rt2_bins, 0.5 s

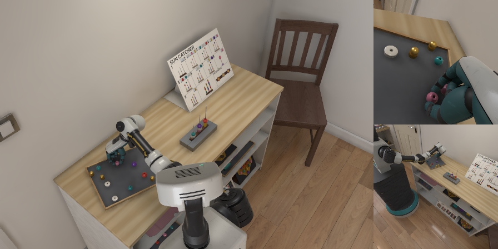R 670 -163 822, -11 9 -99, 59 81 0, 7, tips 15 31 124, 16 61 125, 6 44 67, -10 40 59, -21 40 54. Base. Camera -227 303 2063, 48 -50 -72, -72 -70 0

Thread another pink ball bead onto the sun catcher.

0 115 87 155 128 128 108 255 128 128 128 128 128 128 128 129 125 128 129 127 128 129 126 128 128 128
